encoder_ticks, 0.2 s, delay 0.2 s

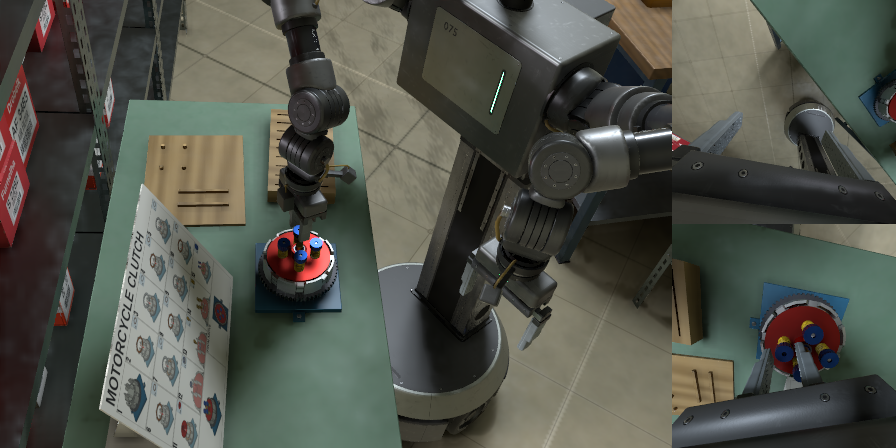R joints 116 -5 -132 99 -43 19 -157, 493 -29 121, 0 0 -100, 20 98 0, 31. L joints -31 136 33 116 -64 30 149, 448 390 293, 0 0 -100, 0 -100 0, 110. Torso joints 783. Camera 1080 665 1151, -47 -48 -74, -78 62 9
3366,1994,542,3174,1562,2268,265,31,1695,3601,2422,3372,1318,2395,3745,110,783

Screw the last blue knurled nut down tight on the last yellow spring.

3313,2033,637,3161,1442,2238,843,10,1696,3600,2422,3373,1318,2395,3745,110,783
